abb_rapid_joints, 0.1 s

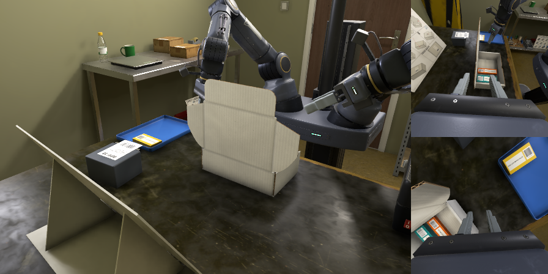R joints 9 40 30 83 -52 67 65, 571 -186 130, 19 -10 -98, -48 -88 0, 31. L joints 28 62 77 34 -28 98 -74, 630 201 277, 3 -82 -57, -100 -3 0, 46. Torso joints 539. Base. Camera 1314 443 515, -70 -58 -42, -63 77 -1
T_ROB_R: MoveAbsJ [8.9,39.7,29.8,82.8,-51.6,66.7,64.7], vmax, fine, tool0;
T_ROB_R: g_MoveTo 31.0;
T_ROB_L: MoveAbsJ [27.9,61.6,76.7,34.4,-28.3,97.6,-74.1], vmax, fine, tool0;
T_ROB_L: g_MoveTo 46.0;
Set_torso [538.9];
Set_base [0.0,0.0,0.0];

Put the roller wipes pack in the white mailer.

T_ROB_R: MoveAbsJ [11.3,41.5,26.4,75.2,-50.8,70.3,73.4], vmax, fine, tool0;
T_ROB_L: MoveAbsJ [26.2,62.2,76.1,36.6,-28.4,94.3,-72.4], vmax, fine, tool0;
T_ROB_L: g_MoveTo 43.0;
